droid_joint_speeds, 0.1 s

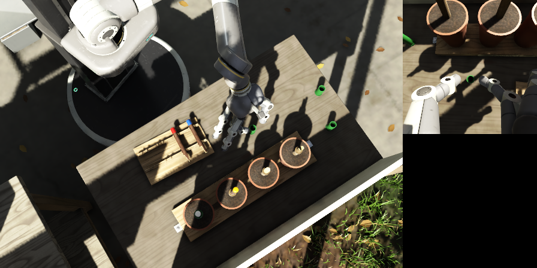R joints -76 94 -103 123 -50 -93 -88, 613 78 90, 47 -13 -87, -35 -94 -5, 40, tips 0 -33 176, 30 124 157, 0 31 178, -30 125 157. Torso joints 675. Base. Camera 673 -256 1443, -12 15 -98, 78 62 -1

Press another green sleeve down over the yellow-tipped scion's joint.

[0.05, 0.01, 0.02, -0.07, 0.00, -0.10, -0.26, 0.74, 0.000, 0.000, 0.000, 0.000, 0.000, 0.000, 0.000, 0.000, 0.000, 0.000, 0.000, 0.000, 0.000, 0.000, 0.000, 0.00]
